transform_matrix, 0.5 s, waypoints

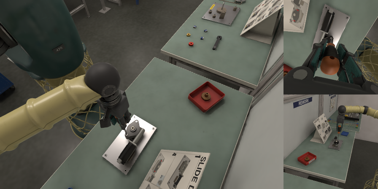R 699 -37 214, 1 0 -100, -96 -27 -1, 30. Camera 960 -134 746, -44 36 -83, 71 70 -8
matrix: 0.271 -0.962 0.012 0.699 -0.963 -0.271 -0.003 -0.037 0.006 -0.011 -1.000 0.214; gripper: 0.030

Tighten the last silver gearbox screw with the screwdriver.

matrix: 0.167 -0.986 0.010 0.699 -0.986 -0.167 -0.004 -0.037 0.005 -0.010 -1.000 0.221; gripper: 0.021
